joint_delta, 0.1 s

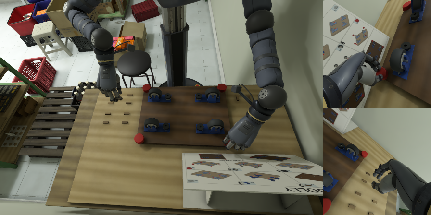R joints -35 51 17 135 26 -70 46, 356 -386 997, 1 0 -100, 95 -30 1, 15, tips 15 32 124, 24 62 126, 6 62 126, -10 40 66, -21 39 59. L joints 49 -1 -34 43 49 -58 -45, 650 -6 912, 1 0 -100, -50 87 -1, 16, tips 15 -31 124, 23 -62 125, 6 -62 125, -10 -40 66, -21 -39 60. Torso joints 843. Camera 801 -254 1548, -51 4 -86, 25 96 -11

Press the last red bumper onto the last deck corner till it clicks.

R508504496498503495501499t500500500i500500500m500500500r500500500l500500500 L491504502507501499498499t499498500i500500500m500500500r500500500l501500499 T498
